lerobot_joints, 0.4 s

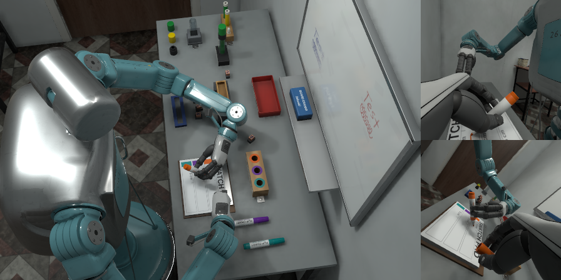R joints 37 43 -40 116 80 -56 -37, 431 -87 74, 7 30 -95, 19 93 30, 13, tips 16 32 124, 22 59 125, 5 60 125. L joints 55 26 -59 74 120 -85 -40, 377 49 67, -77 -23 -60, -10 96 -24, 13, tips 15 -31 125, 21 -60 125, 4 -59 125. Torso joints 227. Base. Camera 375 -581 1326, 4 51 -86, 99 -12 -3
{"right_j1.pos": 36.7, "right_j2.pos": 43.3, "right_j3.pos": -39.8, "right_j4.pos": 115.8, "right_j5.pos": 80.2, "right_j6.pos": -56.2, "right_j7.pos": -36.9, "right_grip.pos": 13, "right_thumb_x.pos": 16.0, "right_thumb_y.pos": 31.9, "right_thumb_z.pos": 124.0, "right_index_x.pos": 21.7, "right_index_y.pos": 59.3, "right_index_z.pos": 125.5, "right_middle_x.pos": 4.7, "right_middle_y.pos": 59.8, "right_middle_z.pos": 124.6, "left_j1.pos": 55.0, "left_j2.pos": 25.6, "left_j3.pos": -58.5, "left_j4.pos": 74.3, "left_j5.pos": 119.8, "left_j6.pos": -85.5, "left_j7.pos": -39.9, "left_grip.pos": 14, "left_thumb_x.pos": 15.4, "left_thumb_y.pos": -31.3, "left_thumb_z.pos": 124.7, "left_index_x.pos": 21.4, "left_index_y.pos": -59.9, "left_index_z.pos": 125.1, "left_middle_x.pos": 4.3, "left_middle_y.pos": -59.3, "left_middle_z.pos": 125.1, "t1.pos": 226.8, "forward.pos": 0.0, "left.pos": 0.0, "turn_left.pos": 0.0}

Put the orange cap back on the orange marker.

{"right_j1.pos": 36.7, "right_j2.pos": 43.3, "right_j3.pos": -39.8, "right_j4.pos": 115.9, "right_j5.pos": 80.2, "right_j6.pos": -56.2, "right_j7.pos": -36.8, "right_grip.pos": 0, "right_thumb_x.pos": 18.1, "right_thumb_y.pos": 46.2, "right_thumb_z.pos": 119.8, "right_index_x.pos": 20.8, "right_index_y.pos": 49.1, "right_index_z.pos": 122.0, "right_middle_x.pos": 4.7, "right_middle_y.pos": 55.7, "right_middle_z.pos": 122.8, "left_j1.pos": 55.8, "left_j2.pos": 21.2, "left_j3.pos": -59.3, "left_j4.pos": 74.6, "left_j5.pos": 117.2, "left_j6.pos": -82.4, "left_j7.pos": -37.0, "left_grip.pos": 1, "left_thumb_x.pos": 16.4, "left_thumb_y.pos": -48.8, "left_thumb_z.pos": 119.4, "left_index_x.pos": 20.8, "left_index_y.pos": -50.8, "left_index_z.pos": 122.0, "left_middle_x.pos": 4.4, "left_middle_y.pos": -51.8, "left_middle_z.pos": 122.3, "t1.pos": 226.7, "forward.pos": 0.0, "left.pos": 0.0, "turn_left.pos": 0.0}
